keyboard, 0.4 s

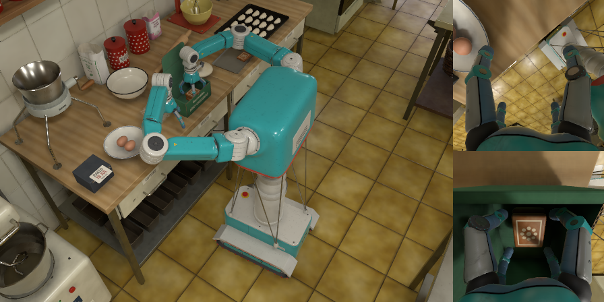R -203 1392 1590, 0 100 0, 18 0 -98, 87, tips 0 -50 123, 50 0 123, 0 50 123, -50 0 123. L -279 1279 1271, 0 100 0, 49 0 87, 126, tips 0 73 123, 73 0 123, 0 -73 123, -73 0 123. Base. Camera 1446, -2 76 65, 100 3 0

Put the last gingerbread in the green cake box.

R> d15 r68 w19
